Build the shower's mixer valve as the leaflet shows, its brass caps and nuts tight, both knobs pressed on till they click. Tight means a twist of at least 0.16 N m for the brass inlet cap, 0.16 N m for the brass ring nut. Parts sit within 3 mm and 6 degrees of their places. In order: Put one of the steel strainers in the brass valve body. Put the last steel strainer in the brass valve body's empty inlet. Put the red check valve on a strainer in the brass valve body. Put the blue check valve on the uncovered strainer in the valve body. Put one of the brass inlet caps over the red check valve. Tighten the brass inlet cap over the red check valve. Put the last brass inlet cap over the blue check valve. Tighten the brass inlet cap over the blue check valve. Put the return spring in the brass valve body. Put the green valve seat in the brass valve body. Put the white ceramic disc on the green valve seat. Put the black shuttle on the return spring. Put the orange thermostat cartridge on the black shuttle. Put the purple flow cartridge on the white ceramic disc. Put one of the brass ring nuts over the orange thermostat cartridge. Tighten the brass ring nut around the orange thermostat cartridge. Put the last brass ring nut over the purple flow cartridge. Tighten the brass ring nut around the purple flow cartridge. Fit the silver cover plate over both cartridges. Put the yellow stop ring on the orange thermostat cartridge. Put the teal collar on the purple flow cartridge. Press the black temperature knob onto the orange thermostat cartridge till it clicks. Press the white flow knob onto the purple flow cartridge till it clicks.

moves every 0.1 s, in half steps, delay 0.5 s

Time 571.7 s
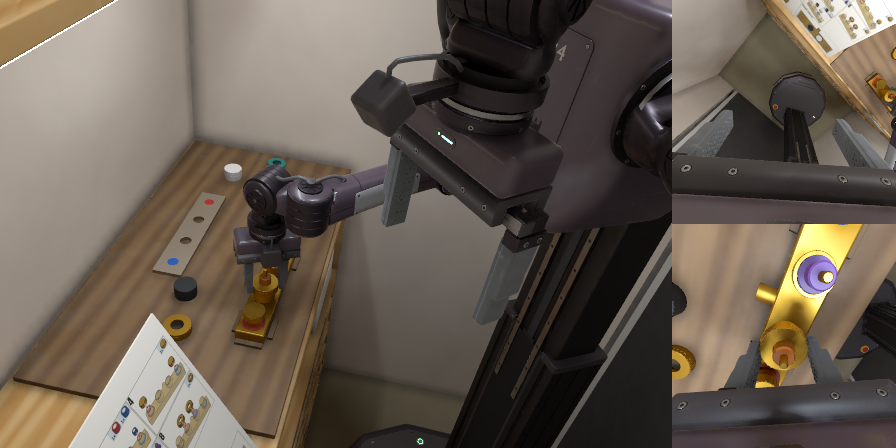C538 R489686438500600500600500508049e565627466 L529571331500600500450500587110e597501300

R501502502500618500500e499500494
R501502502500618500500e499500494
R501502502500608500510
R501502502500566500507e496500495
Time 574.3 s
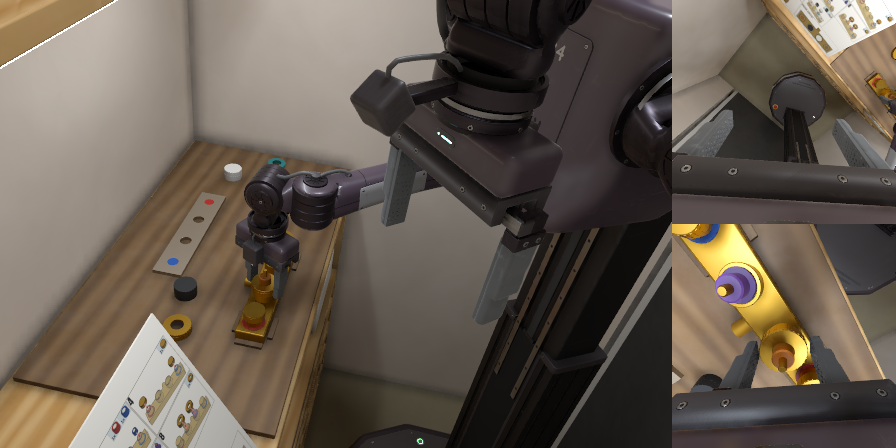C538 R489687439500600501590500457056e572626467 L529571331500600500450500587110e597501300

R501498502498390501500
R503500501500390500500
R503500501500388500500
R503500501500390500500
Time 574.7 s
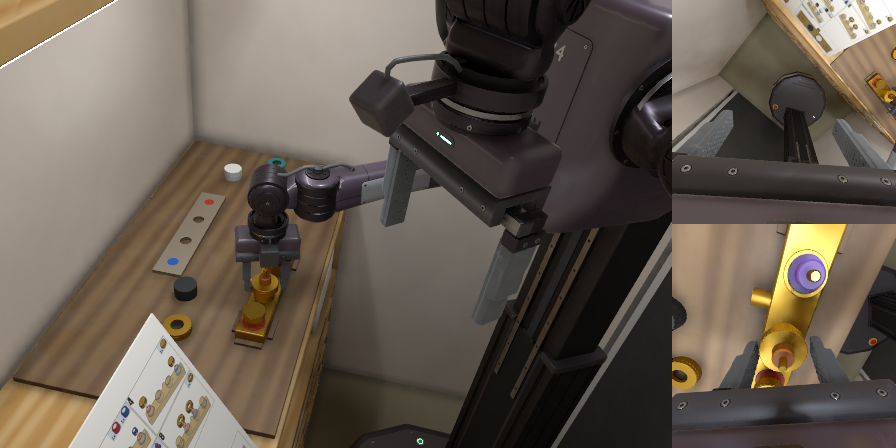C538 R489686439500600500596500529056e574626467 L529571331500600500450500587110e597501300

R501500502500390500500
R501500502500390500500
R501498502500388500500
R501498502500390500500
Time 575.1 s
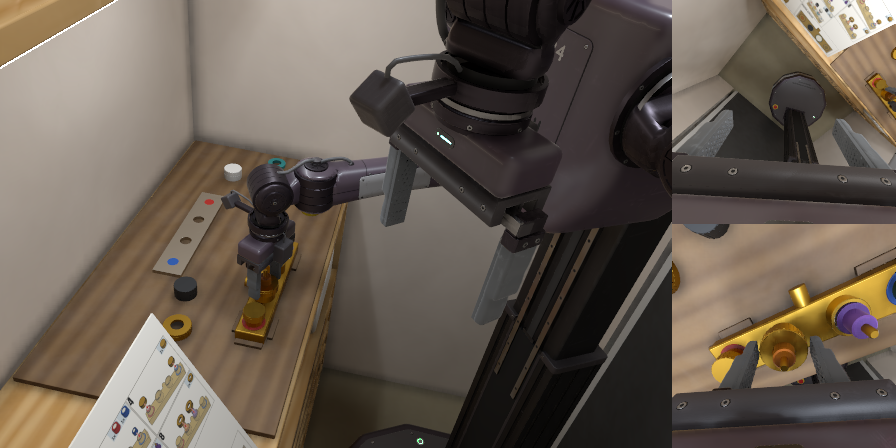C538 R489686439500600500530500595056e575625466 L529571331500600500450500587110e597501300

R502498499500390500500
R502500499500388500500e472504486
R501500502500388500500
R501500502500390500500
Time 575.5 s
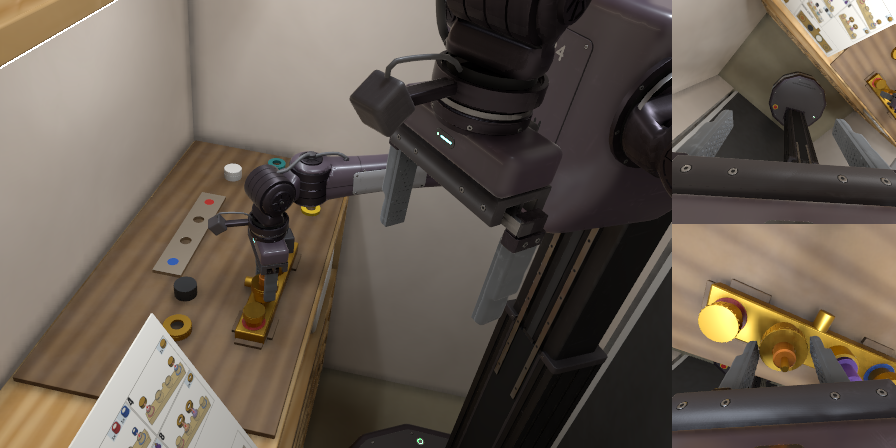C538 R489687439500600500448500585056e574626465 L529571331500600500450500587110e597501300

R503498501500390500500
R501498502500390500500e485500491
R503500501500390500500e496500495
R503500501500388500500e499500498
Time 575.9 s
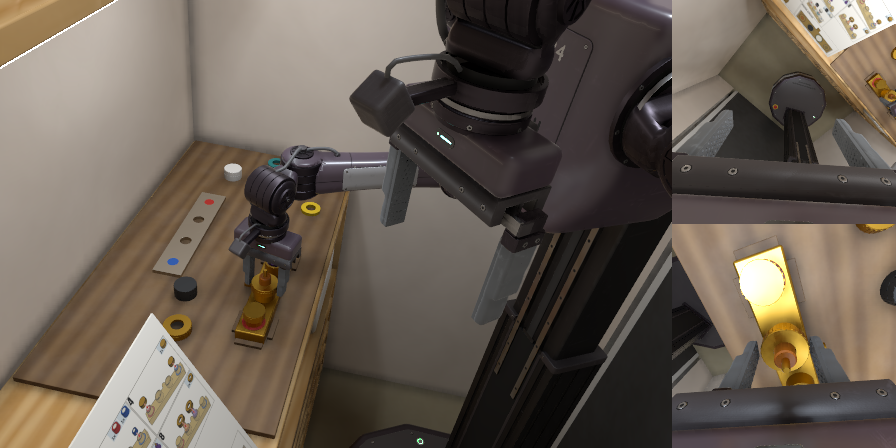C538 R489686439500600500404500527056e571626463 L529571331500600500450500587110e597501300

R503498501500388500500e497500499
R501498502500388500500e496498500
R501500502500388500500e498500501
R501500502500388500500e498500501
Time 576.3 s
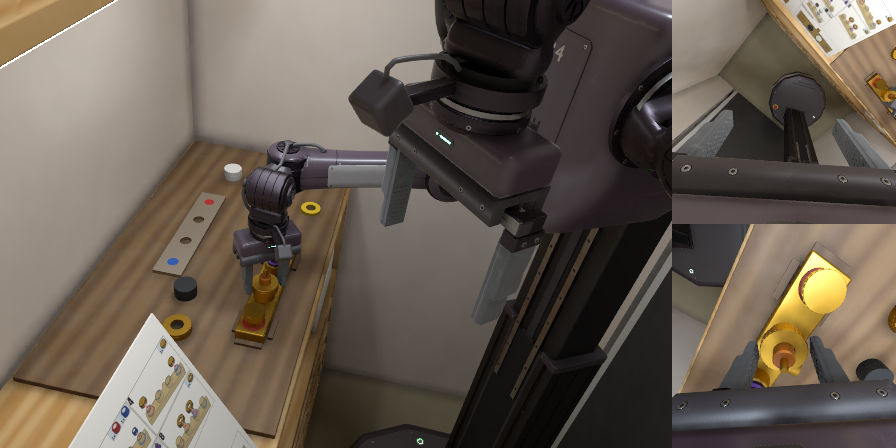C538 R489686439499600500416500446056e566627461 L529571331500600499450500587110e597501300

R501498502500388500500e496500500
R501498502500396500482
R503500501500436500500e493502499
hold
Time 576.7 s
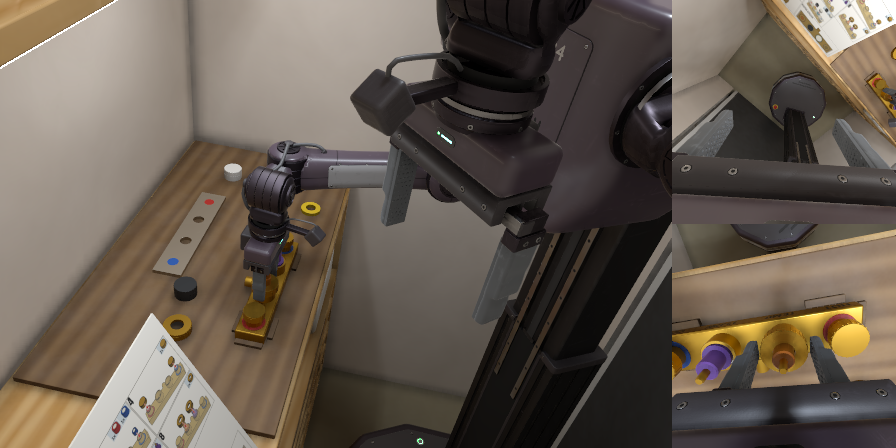C538 R489686439500600500497500400056e567627461 L529571331500600500450500587110e597501300

R503498501500498500500
hold
hold
hold
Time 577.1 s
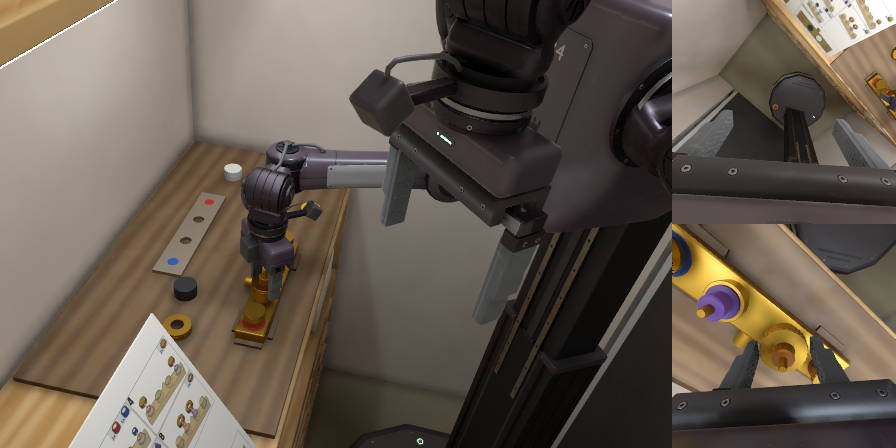C538 R489686439500600500564500423056e565627461 L529571331500600500450500587110e597501300

hold
hold
hold
hold
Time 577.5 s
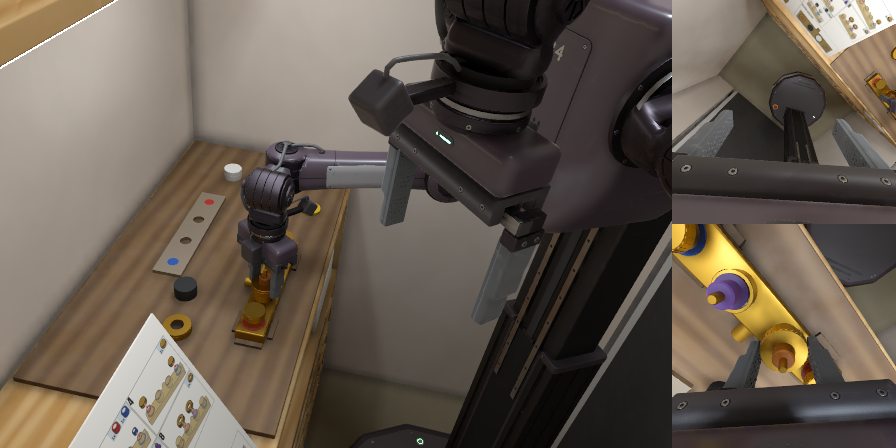C538 R489687439500600500571500429049e566627461 L529571331500600499450500587110e597501300

hold
R503496501498548501500
R503496501498594501500
R503496501500610500500
R503496501500612500500
R503496501500612500500
R503496501500614500500
R503496501500612500500
R503496501500612500500
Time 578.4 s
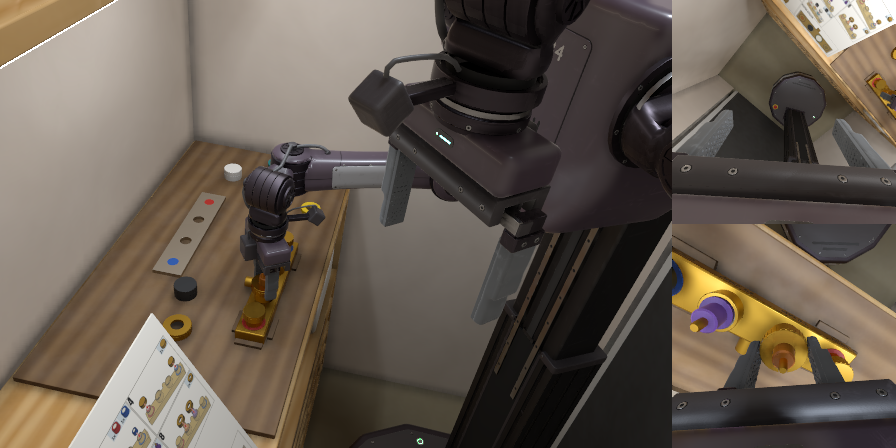C538 R489687439500600500522500403049e569627462 L529571331500600500450500587110e597501300

R503496501500612500500
R503496501500612500500
R503496501500610500500
R503496501500610500500
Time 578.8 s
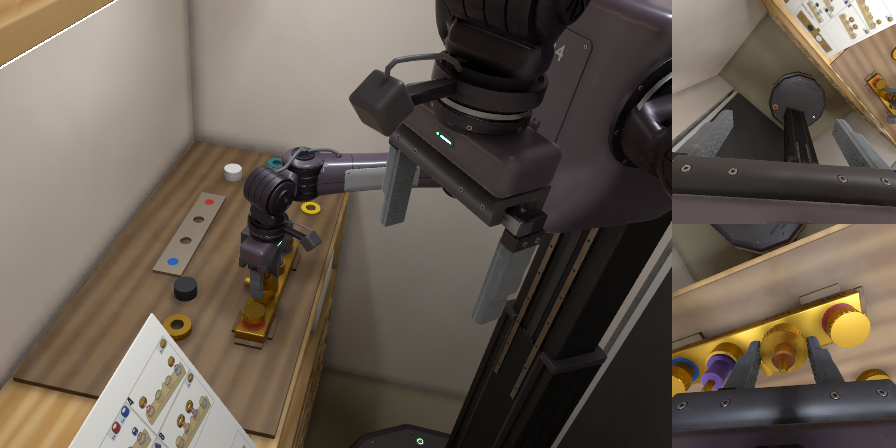C538 R489687439500600500441500419049e573626464 L529571331500600500450500587110e597501300

R503496501500610500500
R503496501500610500500
R503496501500612500500
R503496501500612500500
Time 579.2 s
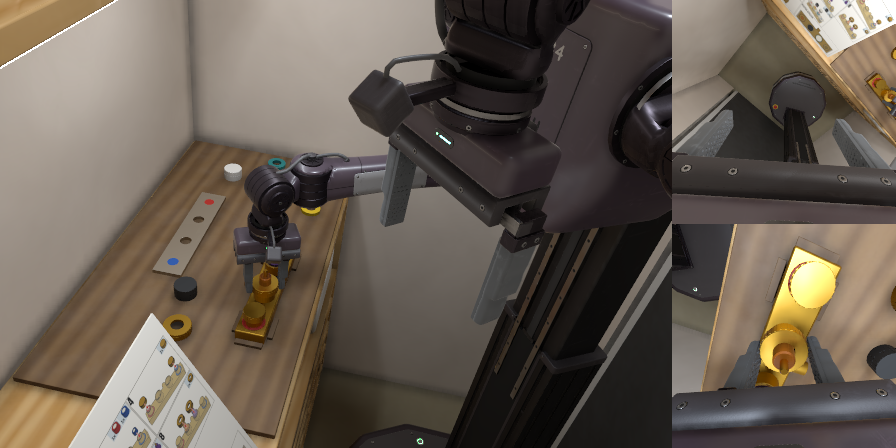C538 R489687439500600500400500492049e575626466 L529571331500600499450500587110e597501300

R503496501500612500500
R503496501500610500500
R503496501500610500500
R503496501500612500500
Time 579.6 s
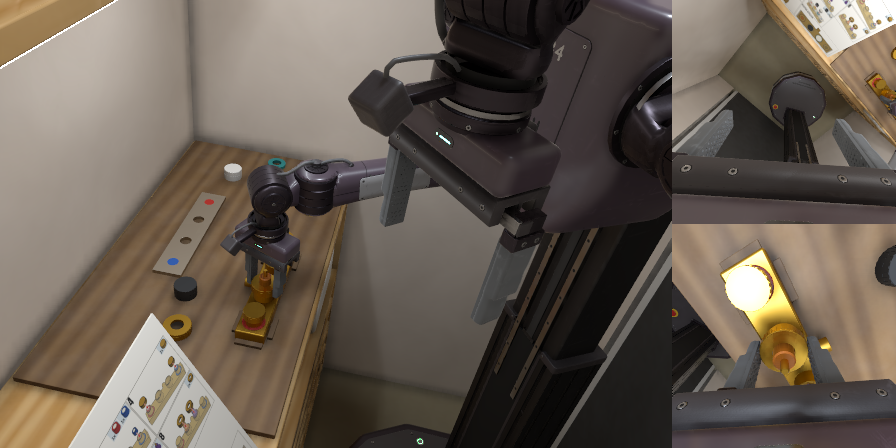C538 R489687439500600500429500570049e575625467 L529571331500600499450500587110e597501300

R503496501500612500500
R503496501500610500500e470504496
R503496501500610500500
R503496501500610500500
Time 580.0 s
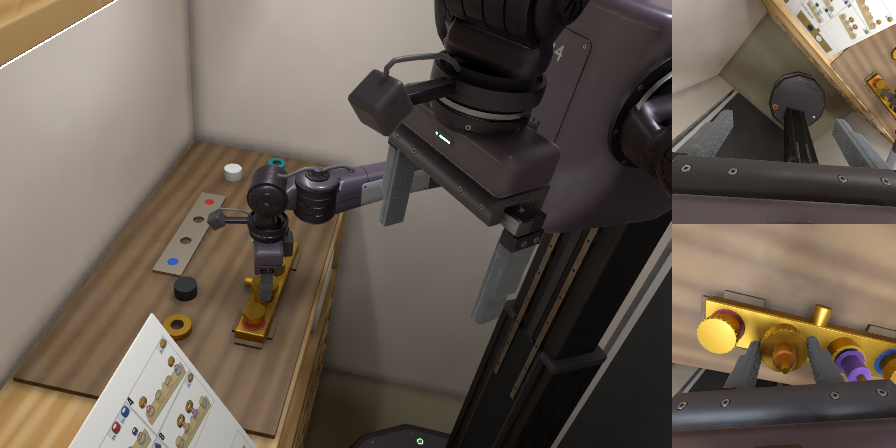C538 R489687439500600500495500600049e574626467 L529571331500600499450500587110e597501300

R503496501500612500500
R502496499500612500500e481502497
R502496499500610500500e494500501
R502496499500610500500e496502502
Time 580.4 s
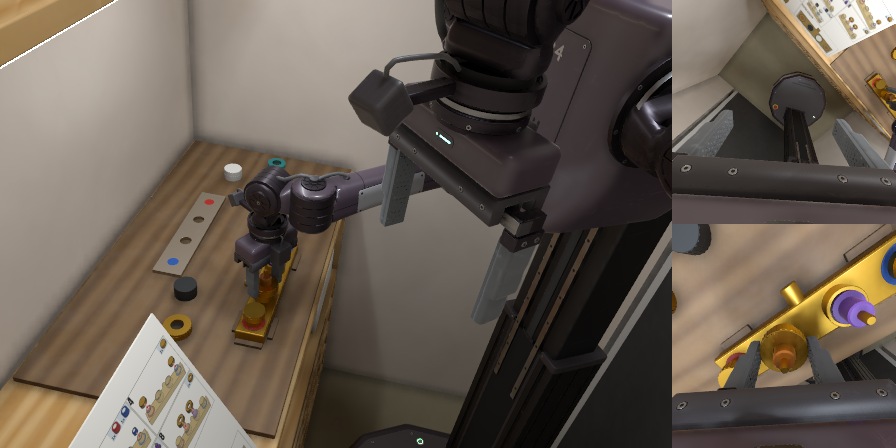C538 R489687439500600500579500561049e568627466 L529571331500600499450500587110e598501300

R503496501500612500500e494502502
R503496501500612500500e494502502
R503496501500612500500e496500502
R503496501500612500500e494500502
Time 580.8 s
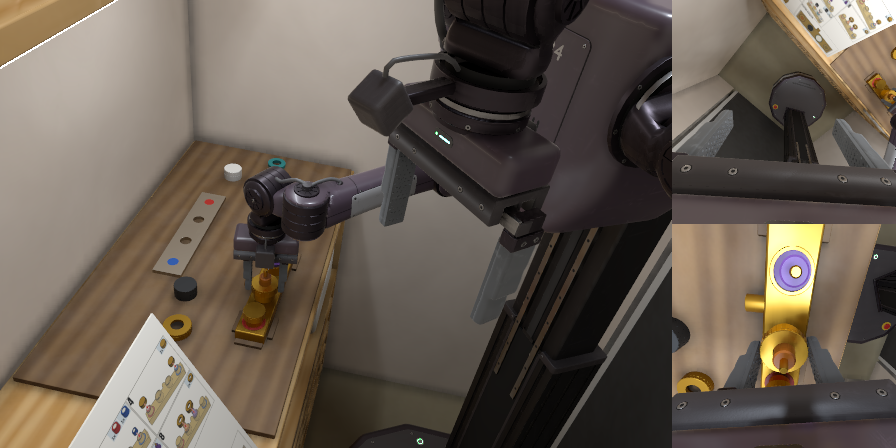C538 R489687439500600500598500481049e565627465 L529571331500600499450500587110e598501300

R503496501500612500500e492502501
R503496501500604500510e490502502
R503496501500564500507
hold
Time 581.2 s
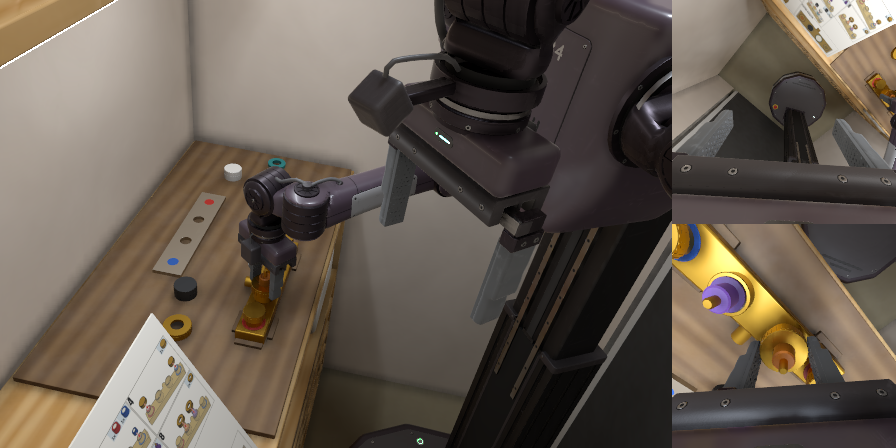C538 R489687439500600500559500419049e565627465 L529571331500600500450500587110e597501300

hold
R503496501500500500500
hold
hold
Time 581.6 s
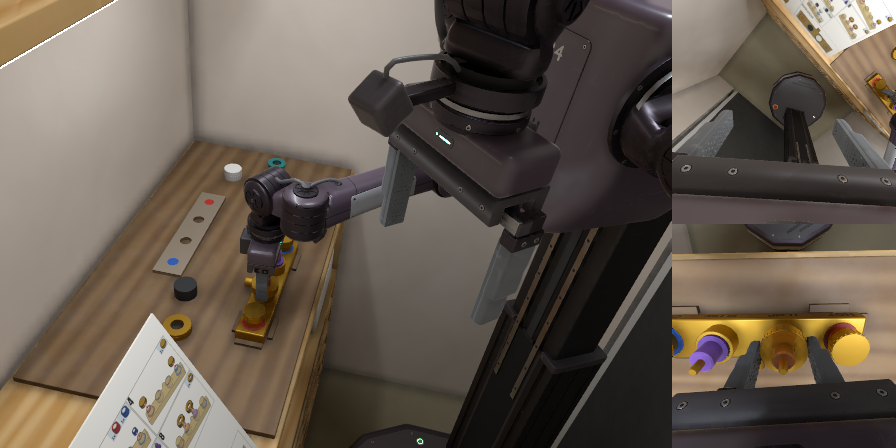C538 R489687439500600500484500401049e565627465 L529571331500600500450500587110e598501300

hold
R501498502
hold
hold
hold
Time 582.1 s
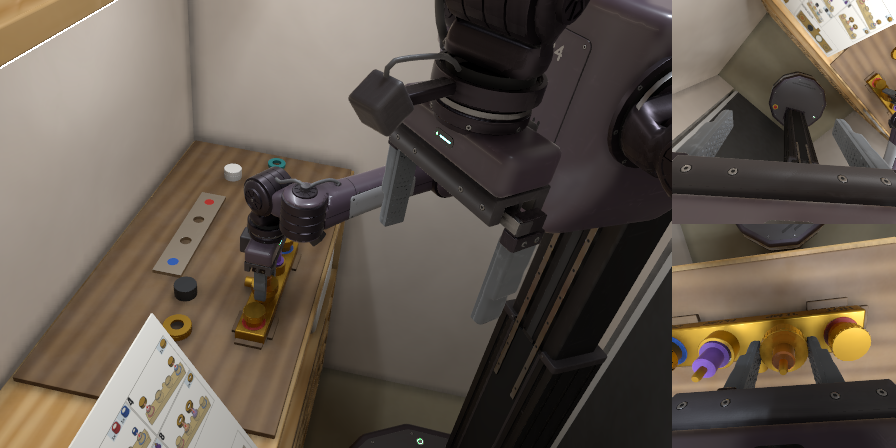C538 R489687439500600500481500402049e565627464 L529571331500600499450500587110e598501300

hold
hold
hold
R503500503
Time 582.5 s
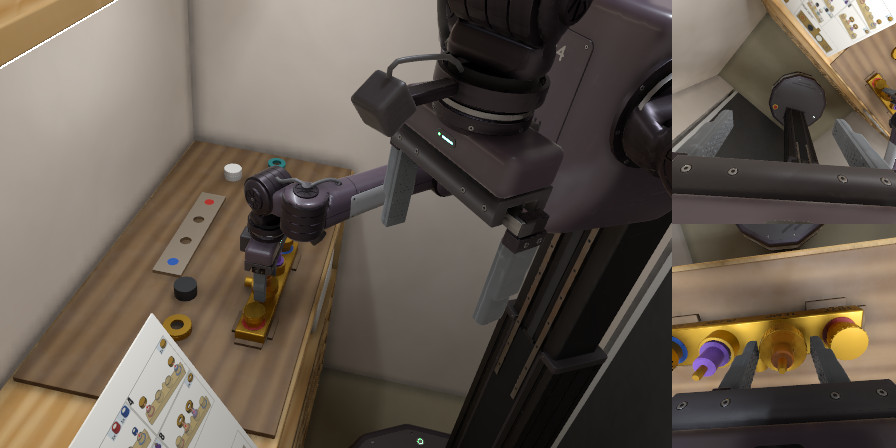C538 R489686439500600500481500402056e564627465 L529571331500600500450500587110e597501300

hold
hold
R501500502
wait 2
R501498502500452500500
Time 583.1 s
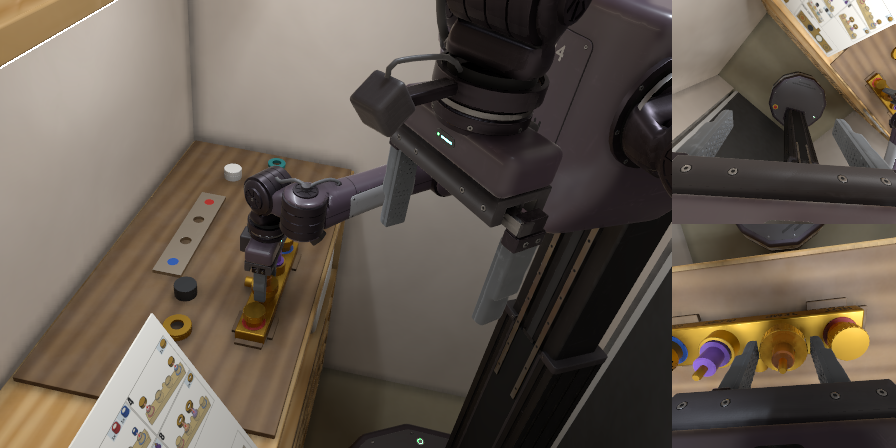C538 R489687439500600500481500402056e564627465 L529571331500600500450500587110e597501300

R501498502500406500500
R503500501498390501500
R503500501498388501500
R501498502501388502500
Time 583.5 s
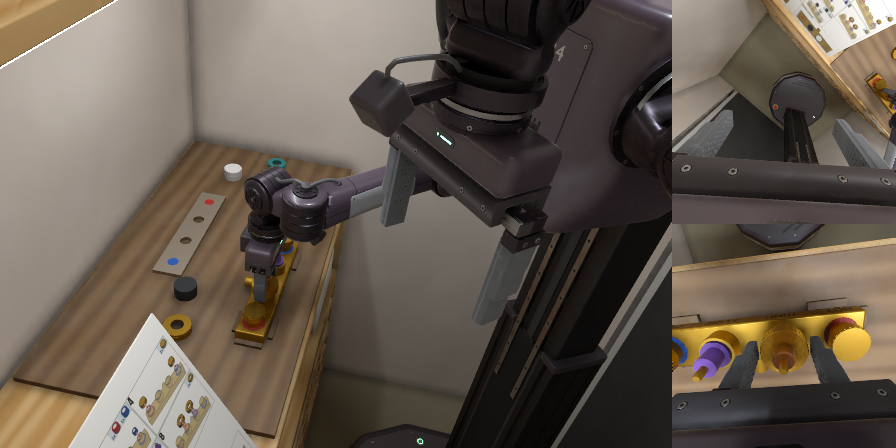C538 R489687439500600500481500402056e564627465 L529571331500600500450500587110e597501300

R501498502501390502500
R503500501500390500500
R503500501497390499500
R501498502497390499500
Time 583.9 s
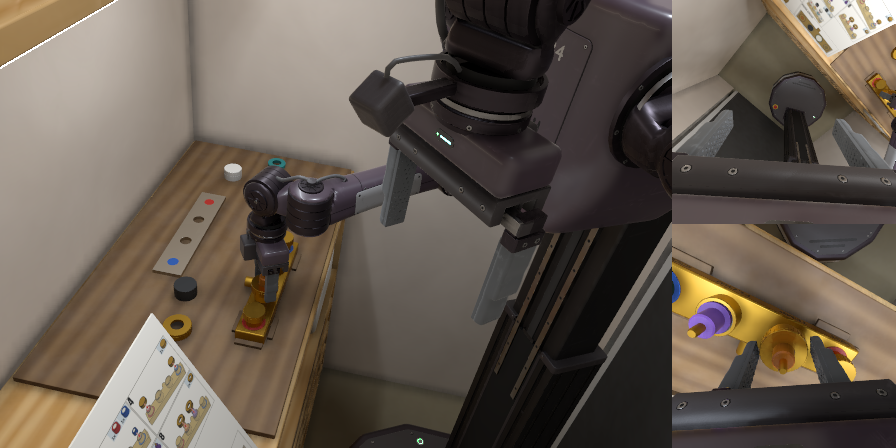C538 R489687439500600500556500417056e569626466 L529571331500600500450500587110e597501300

R501498502500390500500
R501498502501390502500
R501500502500388500500
R503500501500388500500
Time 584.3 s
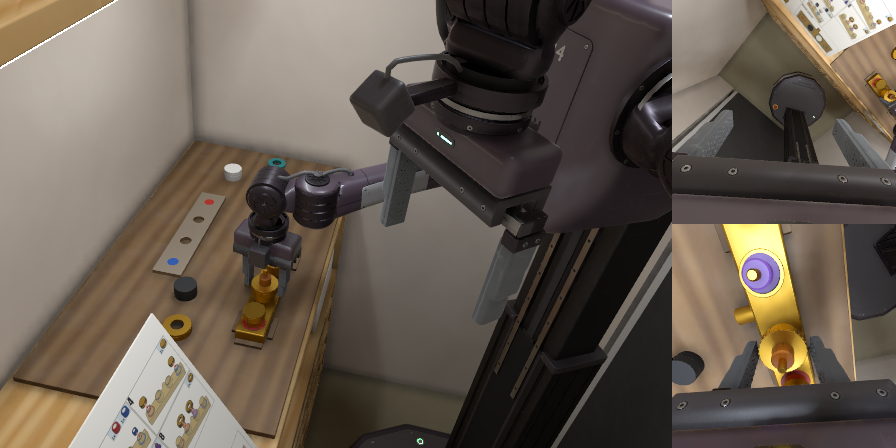C538 R489687439500600500599500488056e573626467 L529571331500600500450500587110e597501300

R503500501500390500500
R503500501500390500500
R501498502499390498500
R501498502499388498500
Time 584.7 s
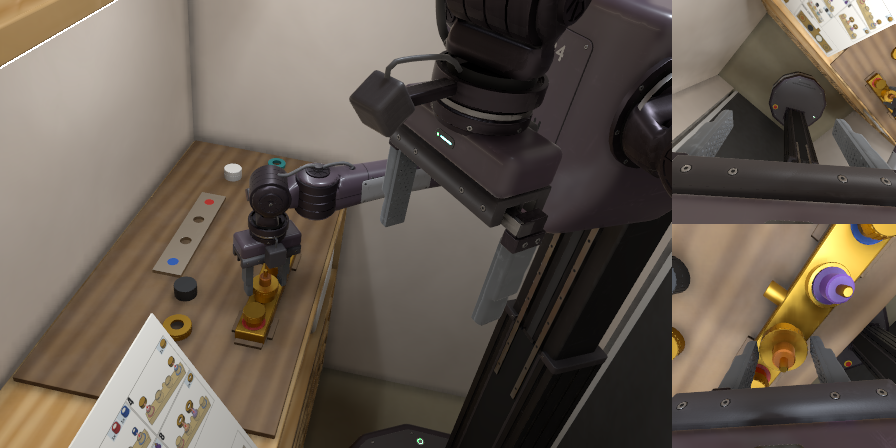C538 R489687439500600500575500567056e575626467 L529571331500600500450500587110e597501300

R501500502500388500500
R501500502498390501500
R501498502500390500500e478504485
R502498499500390500500
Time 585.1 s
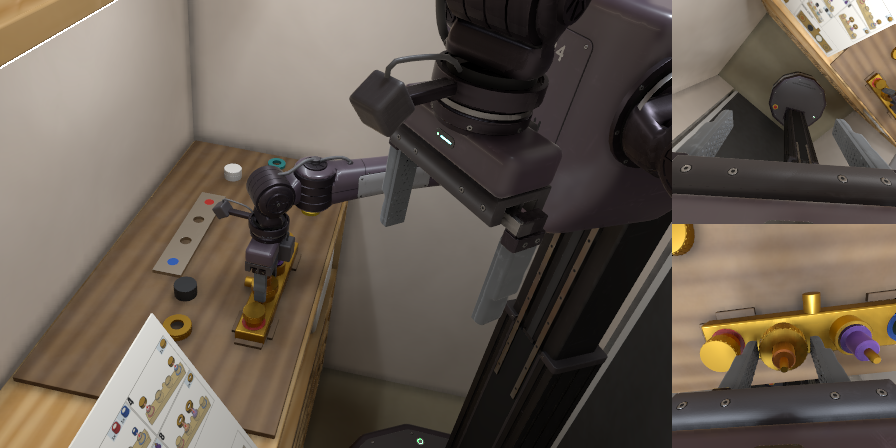C538 R489687439500600500499500600056e575626466 L529571331500600500450500587110e597501300

R503500501500390500500
R503500501500388500500
R501500502500388500500
R501498502500390500500
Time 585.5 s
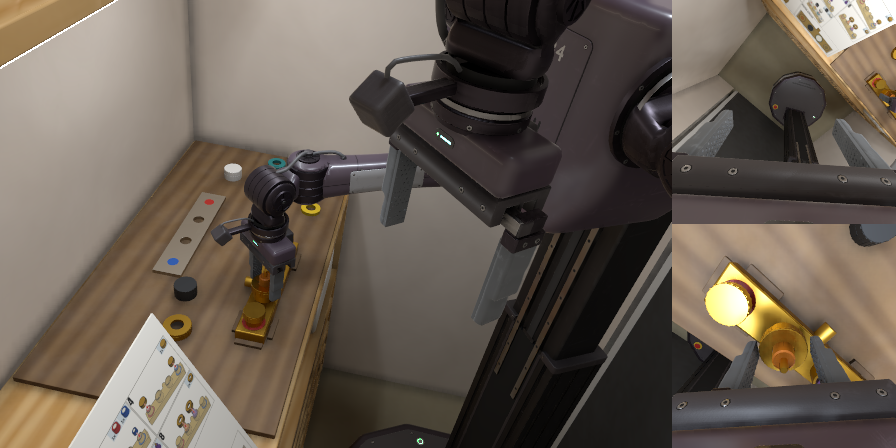C538 R489687439500600500431500573056e574626465 L529571331500600500450500587110e597501300

R503498501500390500500e486500493
R503498501500390500500e497500497
R503500501500388500500e499500498
R501500502500388500500e497500499
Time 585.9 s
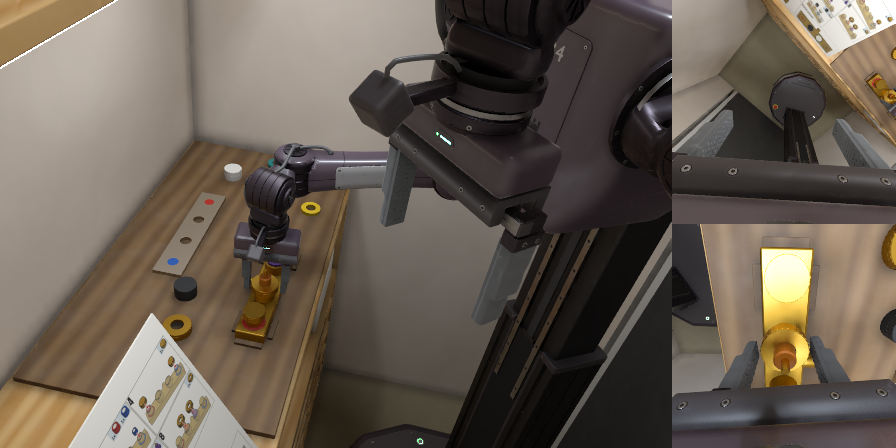C538 R489687439499600500401499485056e568627463 L529571331500600499450500587110e597501300

R501498502500388500500e497500499
R501498502500388500500e498500501
R503500501500388500500e496500502
R503500501500390500500e494500501
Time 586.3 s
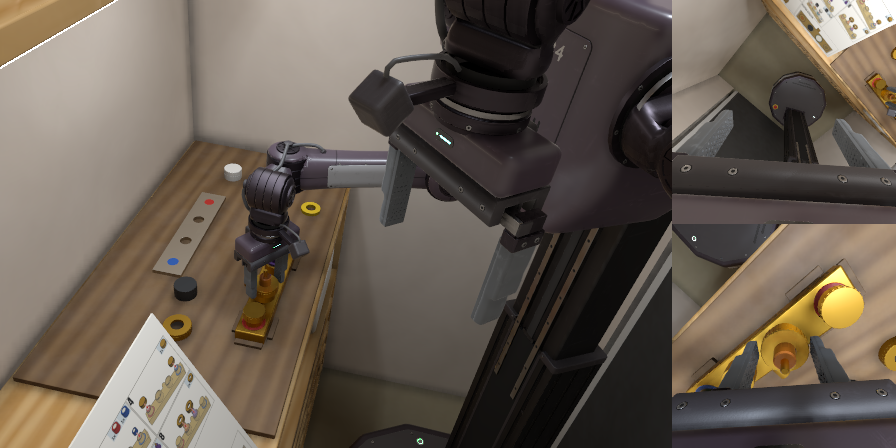C538 R489687439500600500437500422056e566627462 L529571331500600499450500587110e597501300

R501498502500396500482
R501498502500436500500e490502498
R500500500500478500500
R503500501
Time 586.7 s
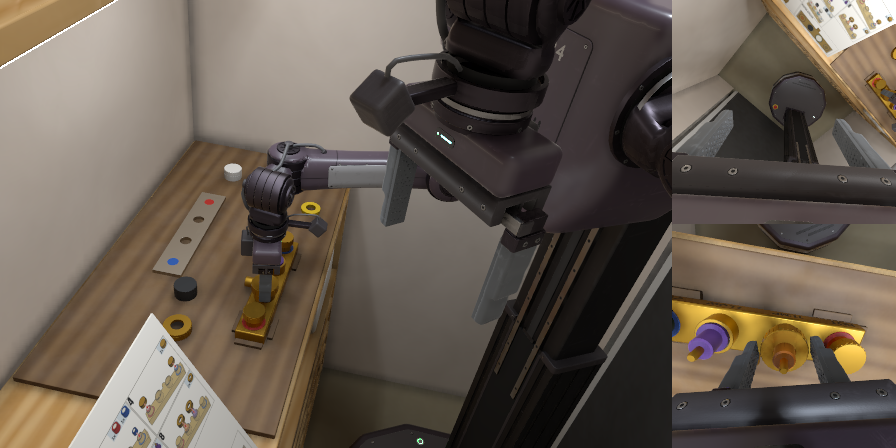C538 R489687439500600500528500404056e566627462 L529571331500600500450500587110e597501300

hold
hold
hold
hold
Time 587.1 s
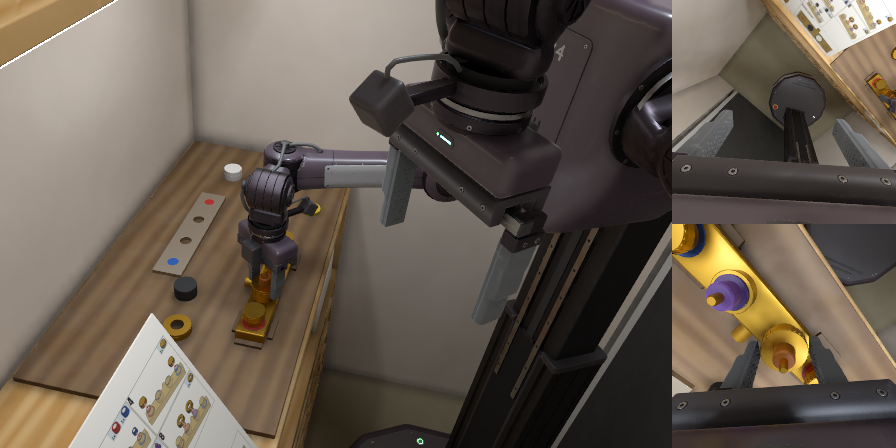C538 R489687439500600500571500429050e565627461 L529571331500600500450500587110e597501300

R503500501498550501500
R503500501500598500500
R503500501500614500500
R503500501500616500500
R503500501500616500500
R501500502500614500500
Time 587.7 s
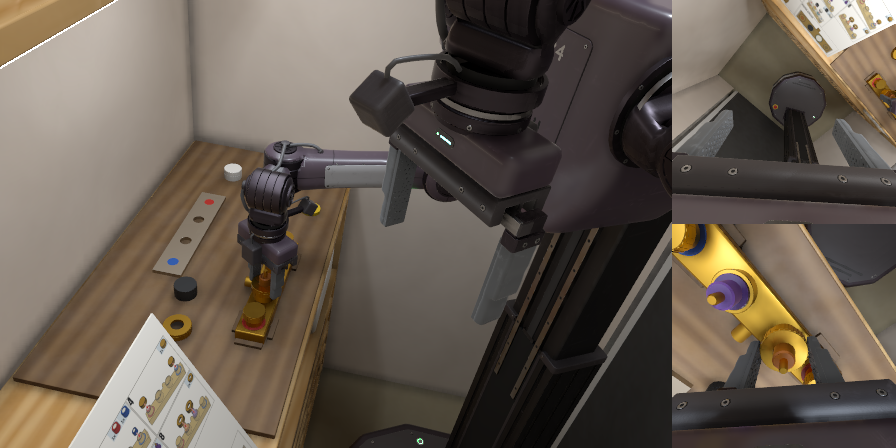C538 R489687439500600500560500420049e566627462 L529571331500600500450500587110e597501300

R501500502500616500500
R501500502500616500500
R502500504500614500500
R503500503500614500500
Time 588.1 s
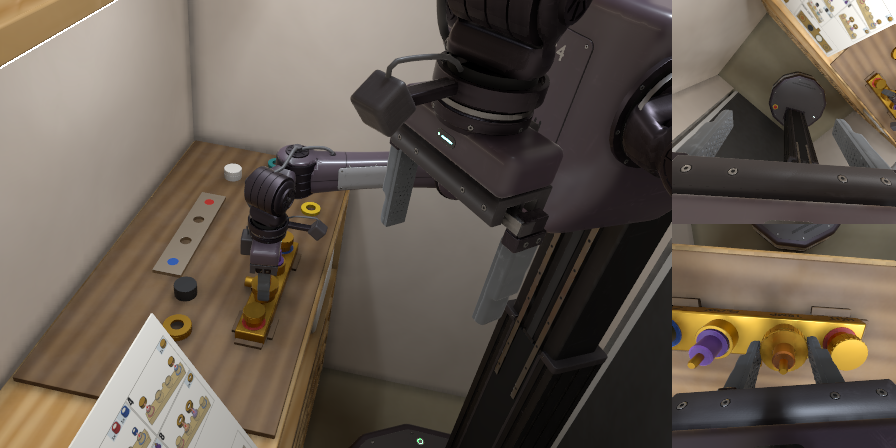C538 R489687439500600500488500401049e570626463 L529571331500600500450500587110e597501300

R503500503500614500500
R503500503500614500500
R503500503500614500500
R503500503500614500500
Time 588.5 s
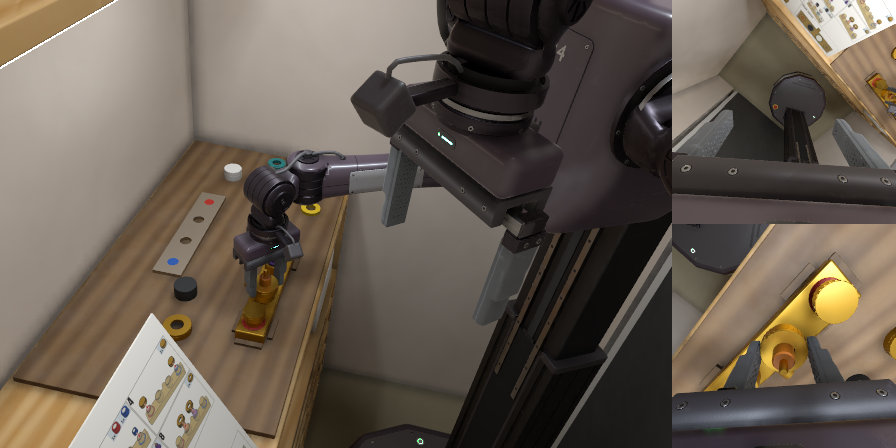C538 R489687439500600500410500456049e574626465 L529571331500600500450500587110e597501300

R503500503500614500500
R503500503500614500500
R503500503500612500500
R503500503500614500500
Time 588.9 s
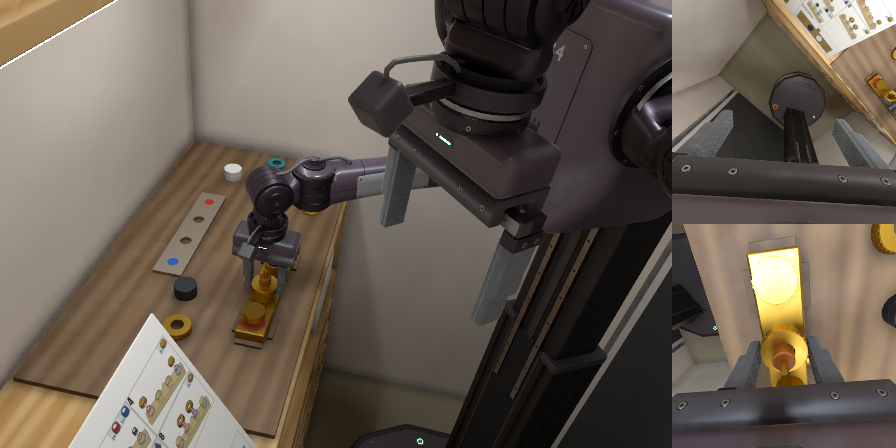C538 R489687439500600500405500530049e575625466 L529571331500600500450500587110e597501300

R505500502500614500500
R505500502500614500500
R504500500500614500500e472506495
R504500500500614500500
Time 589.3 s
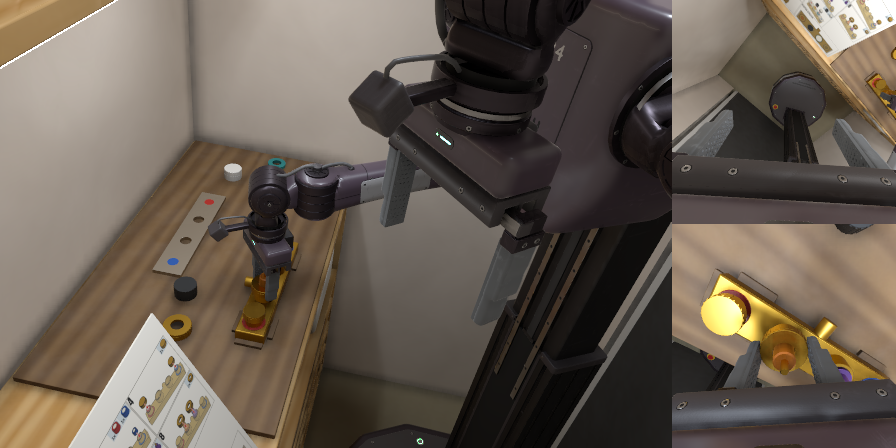C538 R489687439500600500462500593049e575626467 L529571331500600500450500587110e597501300

R504500500499612498500
R504500500499612498500
R504500500500614500500e482502488
R504500500500614500500e492500491
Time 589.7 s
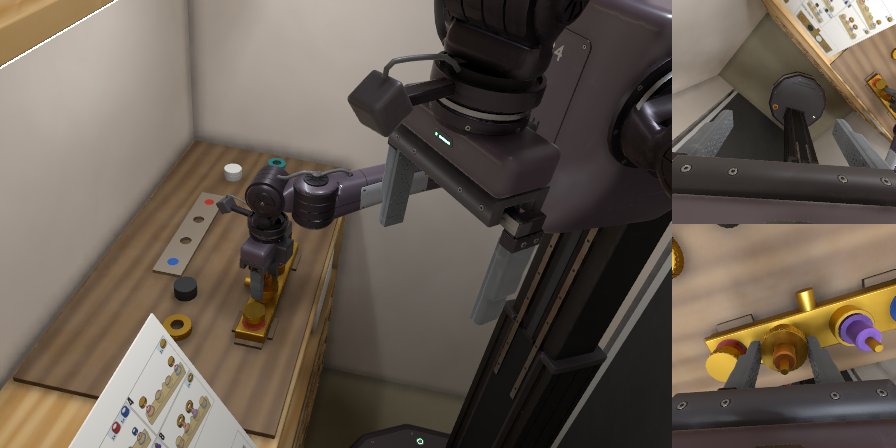C538 R489687439499600500557500582049e570626466 L529571331500600499450500587110e598501300

R503500501498614501500e496500495
R503500501498614501500e498502496
R503500501500614500500e498500496
R503500501500612500500e498498496
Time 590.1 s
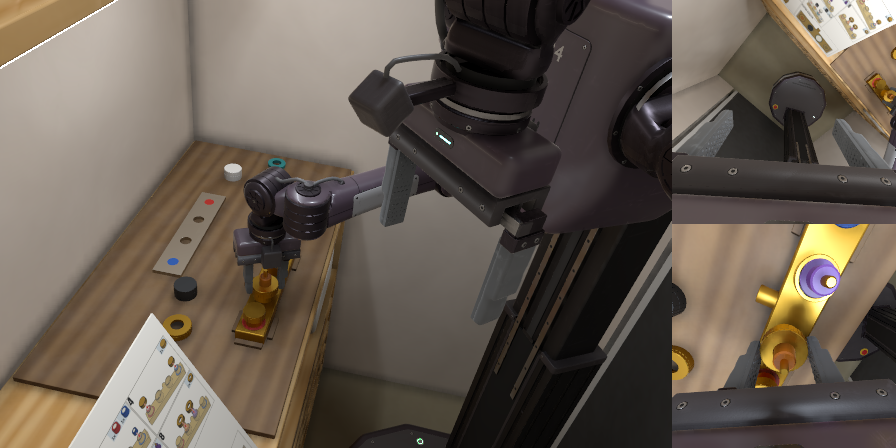C538 R489687439500600500600500510049e566627465 L529571331500600499450500587110e598501300

R503500501500602500500e497500499
R503500501500590500500e500500500
R501498502500576500500
R500498500498564501500e496500495
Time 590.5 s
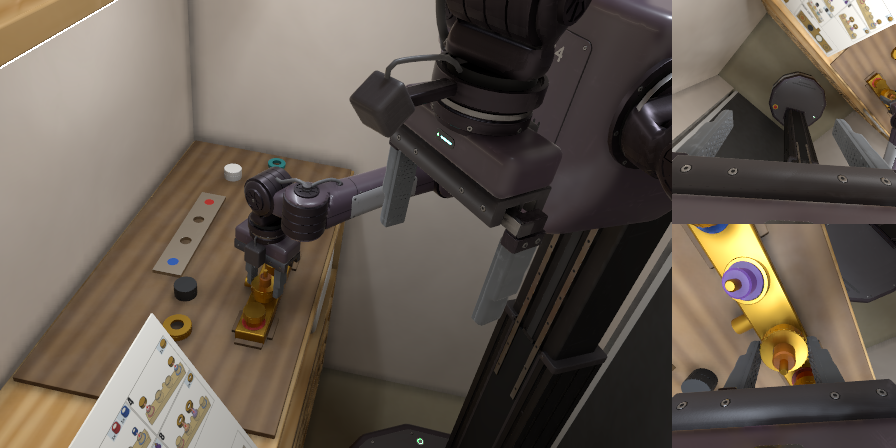C538 R489687439500600500579500438049e565627465 L529571331500600500450500587110e598501300

R500498500500552500500
R501498502500540500500
R501498502500522500500
hold
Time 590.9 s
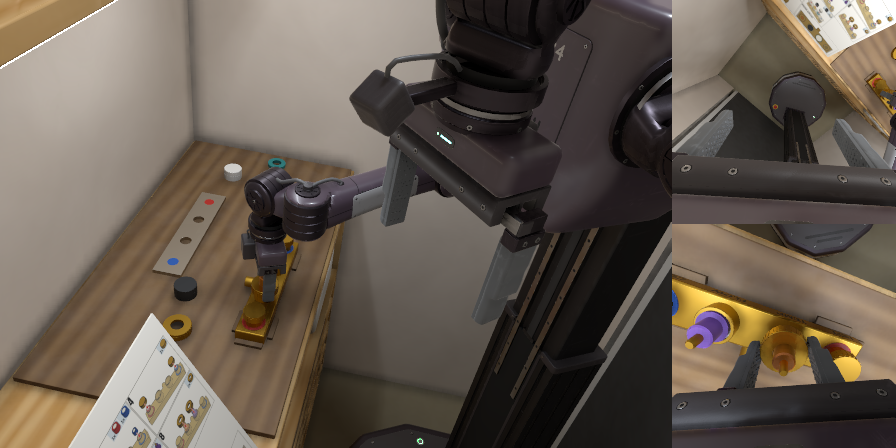C538 R489687439500600500514500401050e565627464 L529571331500600500450500587110e597501300

hold
R501500502500508500510
R501500502500506500508
hold
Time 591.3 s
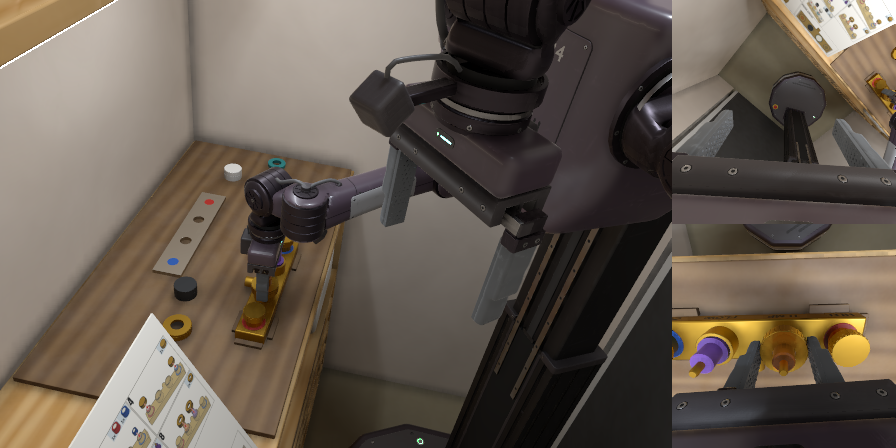C538 R489687439500600500487500401049e565627464 L529571331500600500450500587110e597501300

hold
hold
hold
R501494502
R498474501499494503500
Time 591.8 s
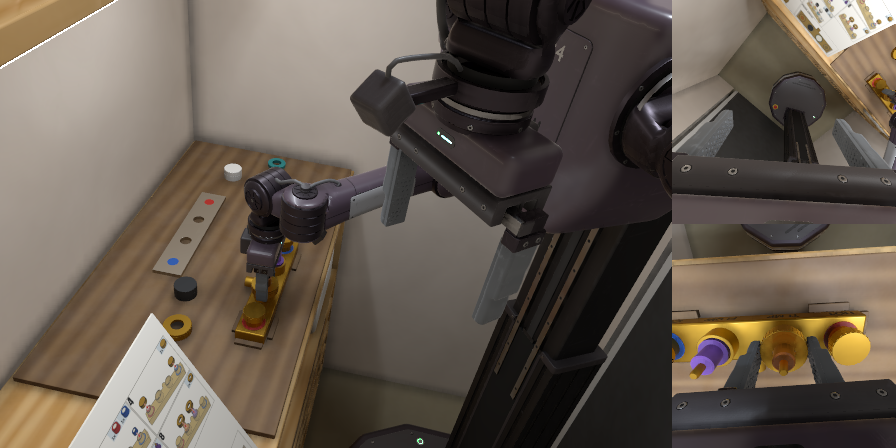C538 R489687439500600500486500401049e564627464 L529571331500600499450500587110e597501300

R492454497498480501509e471494558
R472458486500452500500e458496535
R450474474500424500500
R440490467500408500500
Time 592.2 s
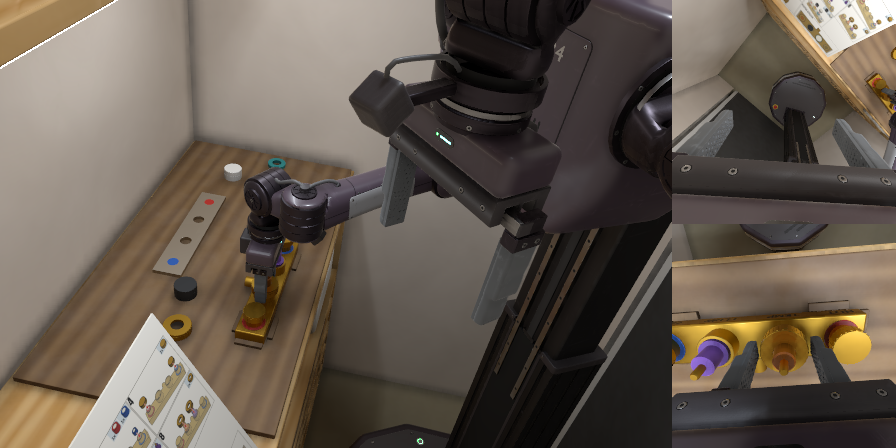C538 R489687439500600500484500401057e564627465 L529571331500600500450500587110e597501300

R441502464500402500500
R446510466500400500500
R448512470498400501500
R449512472498400501500
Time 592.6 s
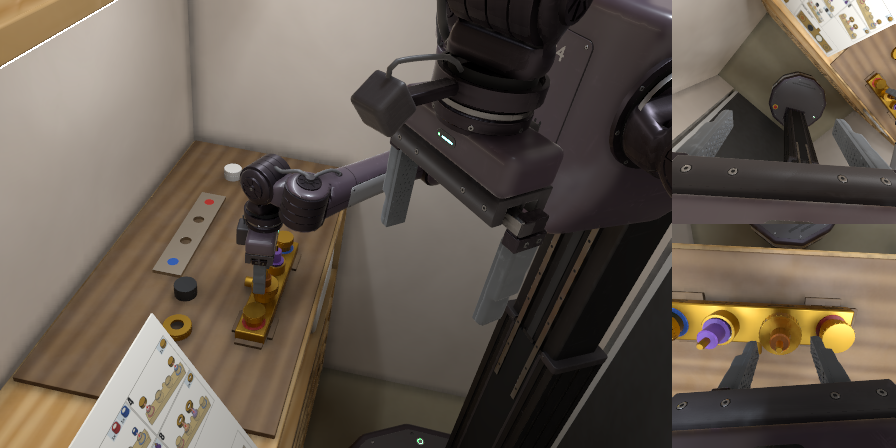C538 R486680437499600500503500400060e559626473 L529571331500600499450500587110e597501300

R446514471498400501500
R444520470499402503500
R444524470499408503500
R457530475500430500500
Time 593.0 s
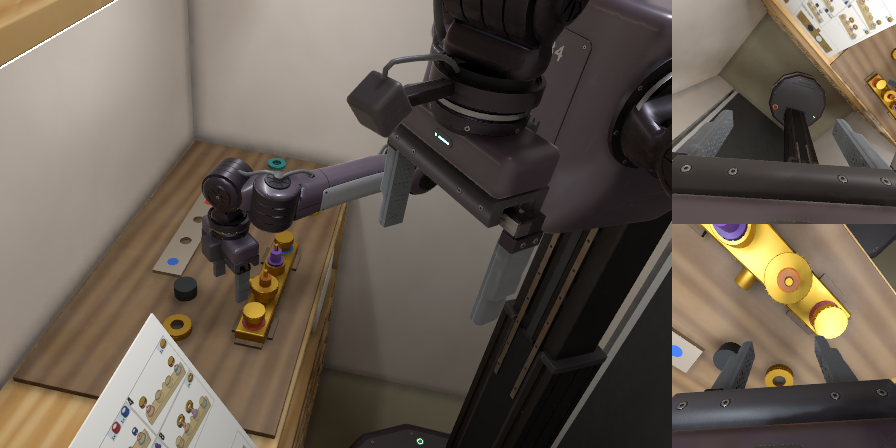C538 R471680429501600500576500435066e550626460 L529571331500600500450500587110e597501300

R471534484500456500500
R489522494498478501500
R498504501
hold
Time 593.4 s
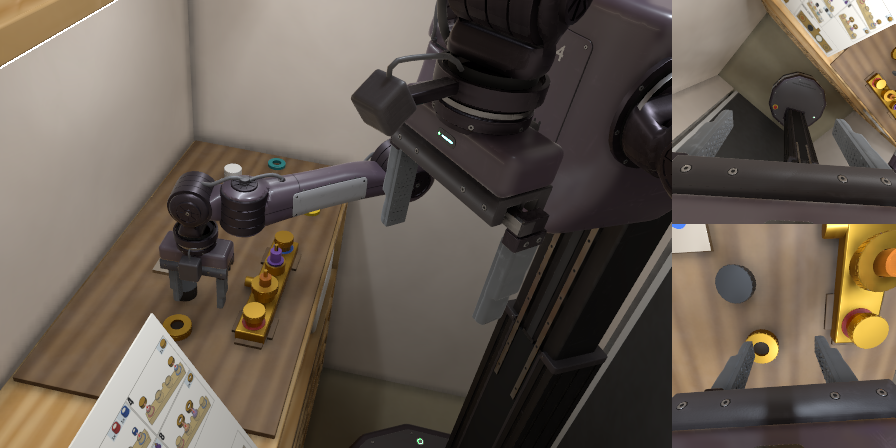C538 R460684423500600500600500497066e544625454 L529571331500600499450500587110e598501300

hold
R500510504
R498520505
R499524503
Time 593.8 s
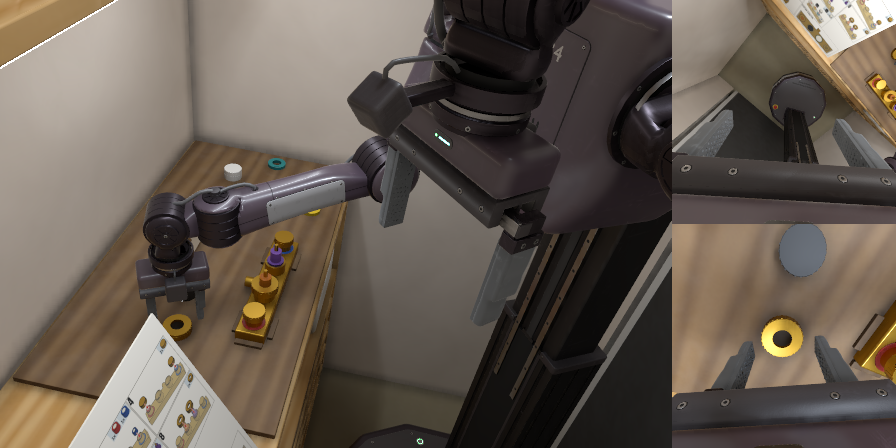C538 R453690418501600500594499534066e537622450 L529571331500600500450500587110e598501300

R501524502
R502518504
R502510504501500502472
hold
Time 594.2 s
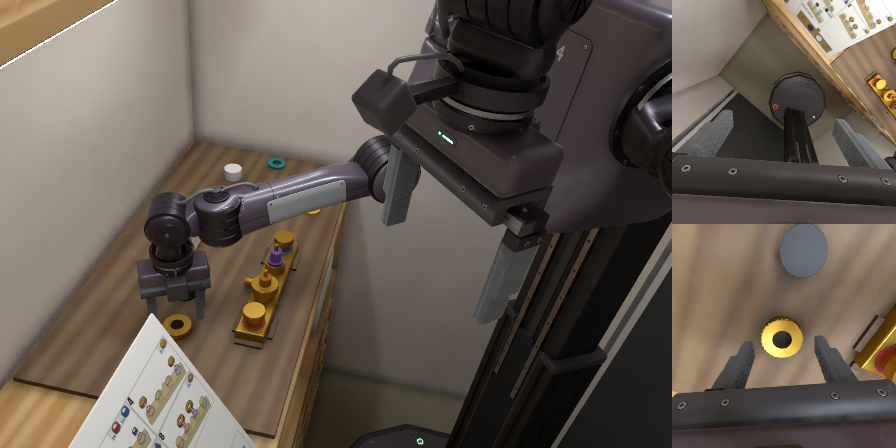C538 R453692419500600500594500534066e536622449 L529571331500600500450500587110e598501300

hold
hold
hold
hold
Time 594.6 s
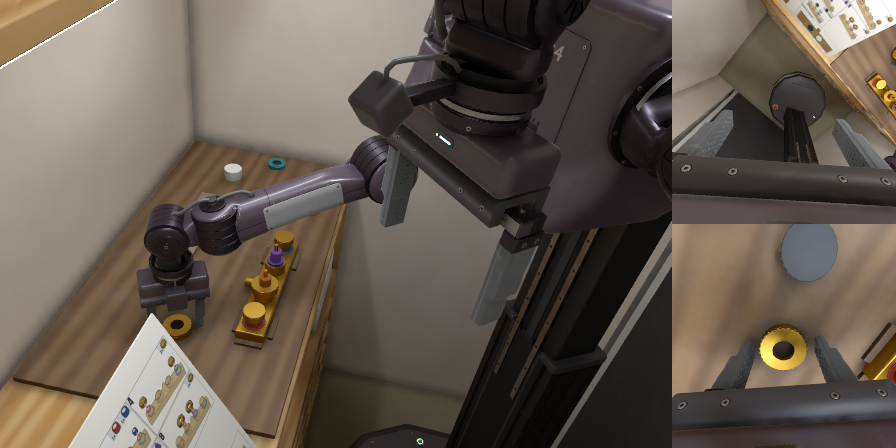C538 R452696419500600500594500534066e536622448 L529571331500600500450500587110e598501300

R503494503
R510474509
R521452519
R545440544500498500500
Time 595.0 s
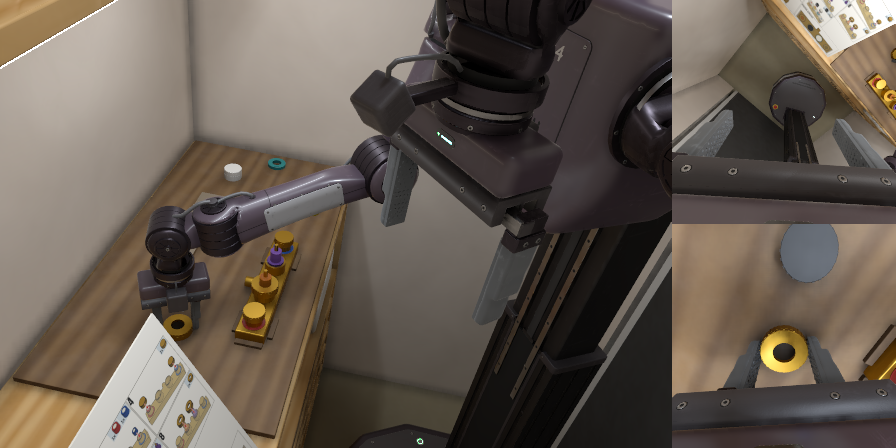C538 R452697419500600500594500534050e536622449 L529571331500600500450500587110e598501300

R567438565499496498500
R578444575499496498500
R580452581500496500500
R583456582500496500500
R582456580501496497500e588496528
